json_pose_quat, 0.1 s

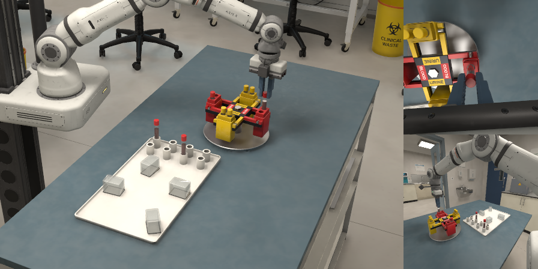R 752 72 179, 0 0 -100, 97 -26 0, 16. Base. Camera 920 -1674 1093, -18 83 -53, 97 23 3
{"arm": {"position": [0.752, 0.072, 0.179], "rotation": [0.001, 0.793, 0.609, -0.001], "gripper": 0.016}, "base": [0.000, 0.000, 0.000]}

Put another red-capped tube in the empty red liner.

{"arm": {"position": [0.752, 0.071, 0.150], "rotation": [0.002, 0.793, 0.609, 0.000], "gripper": 0.013}}
